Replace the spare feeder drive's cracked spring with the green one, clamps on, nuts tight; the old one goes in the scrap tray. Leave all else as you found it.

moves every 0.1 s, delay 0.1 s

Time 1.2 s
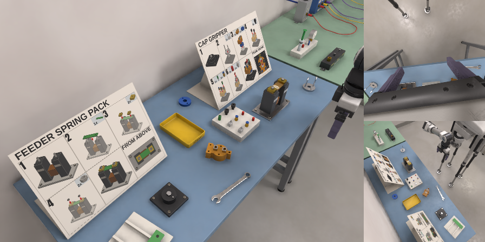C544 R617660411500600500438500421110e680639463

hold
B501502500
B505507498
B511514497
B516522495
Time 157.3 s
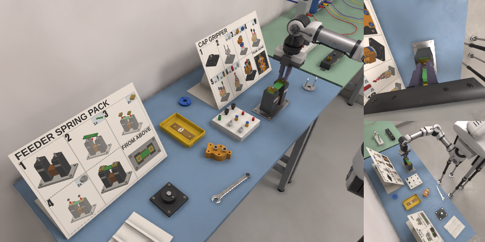C544 R603682502500600501554501416012e669634440

R500502499499559500500e500502501
R500502499499556500500
R500502499499546500500
R500502499499533500500
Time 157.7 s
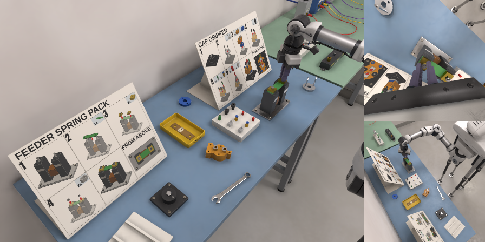C544 R603682502500600501488501401012e668633439

R500502499499518500500
hold
hold
hold
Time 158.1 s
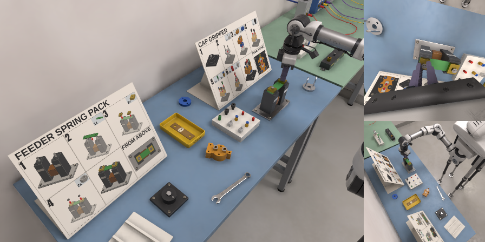C544 R603682502500600500467500406012e668632439

R500502499500500500514
R500502499500500500508
hold
hold
hold
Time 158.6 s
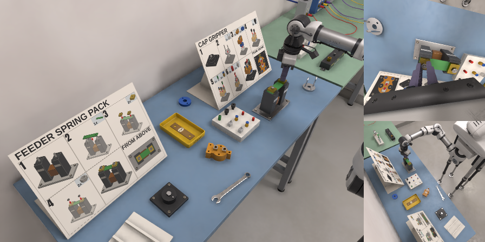C544 R603683502500600500467500406020e668632439

hold
R500500500500490500500
R500500500500473500500
R500500500500456500500
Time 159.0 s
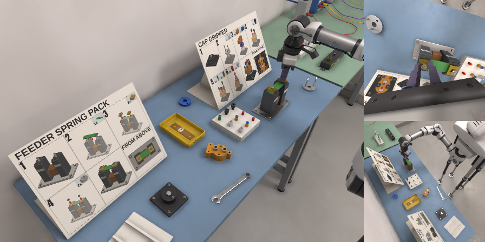C544 R603683502500600500490500401020e668633439

R500499500500446500500
R500500500500442500500
R500500500500441500500
R500500500501440500500
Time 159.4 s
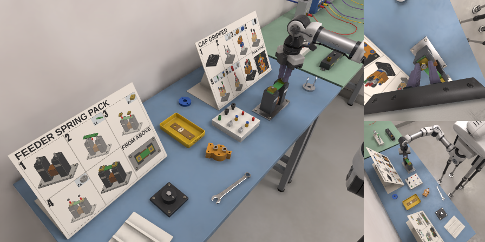C544 R604683501500600500556500417020e669638441

R500500500501440500500
R500500500501440500500
R499500500500440500500
R500500500500440499500
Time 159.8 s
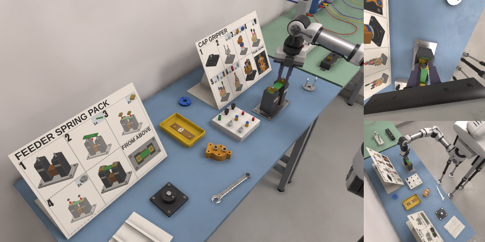C544 R603683501500600500599500486020e669642442

R500500500500441500500
R500500500500441500500e500503501
R500500501501440500500e500499500
R500500500501440500500
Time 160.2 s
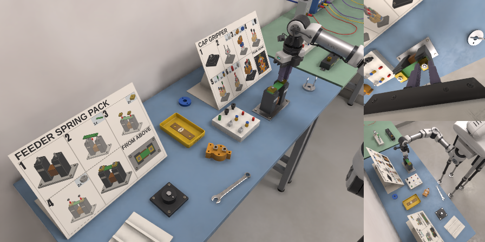C544 R603682502500600500570500572020e669644443

R500500500500440500500
R500500500500440500500e500498499
R500500500500440500500
R501500500500441500500
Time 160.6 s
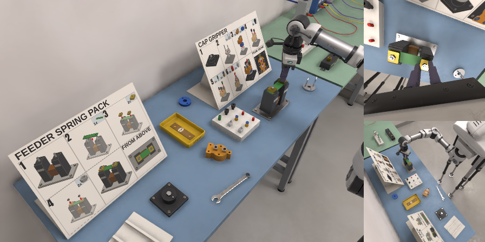C544 R603682501500600500494500600020e669644443

R500500500500440500500e499504502
R500501500500440500500e500494498
R500500500500440500500
R500500500500441500500
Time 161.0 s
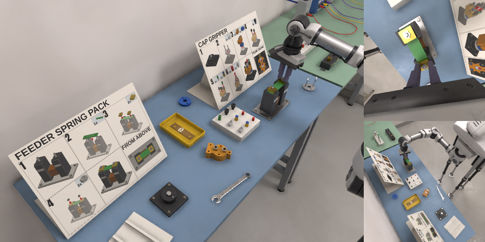C544 R603682501500600500429500571020e669644443

R500500500500440500500e500505502
R500500500500443500500e501493497
R500500500501447500500
R500500500500461500500
